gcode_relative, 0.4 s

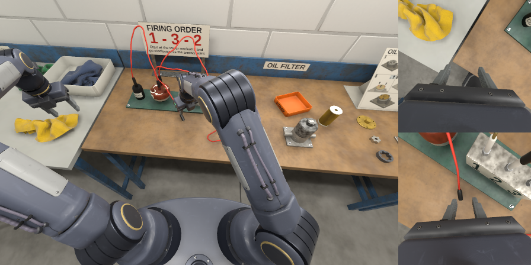R 585 69 80, 25 15 -96, 53 -85 0, 36. L 469 515 209, 14 6 -99, 39 -92 0, 66. Base. Head 0 56. Camera 44 3 699, 55 0 -83, 0 -100 0

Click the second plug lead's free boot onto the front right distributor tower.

T1 G91 G1 X0.3 Y9.6 Z-22.4 A-1.5 B2.4 C0.6 S36.2
